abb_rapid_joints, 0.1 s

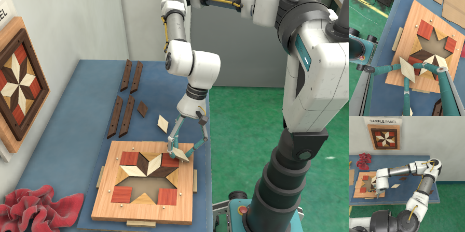R joints 92 36 -102 132 -115 69 -69, 362 10 47, 23 26 -94, 96 -20 18, 40, tips 0 -26 199, 24 13 199, -23 13 199. Torso joints 340. Base. Camera 336 621 799, 4 -72 -70, -100 -4 -2
MoveAbsJ [91.6,36.2,-101.5,132.1,-115.2,69.0,-68.9], vmax, fine, tool0;
g_MoveTo 39.7;
Set_thumb [0.0,-25.7,199.1];
Set_index [23.5,13.2,199.4];
Set_middle [-22.9,12.6,199.2];
Set_torso [340.4];
Set_base [0.0,0.0,0.0];

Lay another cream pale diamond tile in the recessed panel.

MoveAbsJ [92.0,36.3,-101.1,132.3,-114.5,69.2,-68.9], vmax, fine, tool0;
g_MoveTo 24.7;
Set_thumb [0.0,-19.8,198.1];
Set_index [14.1,8.0,196.6];
Set_middle [-14.5,9.5,197.2];
Set_base [0.0,0.1,0.0];
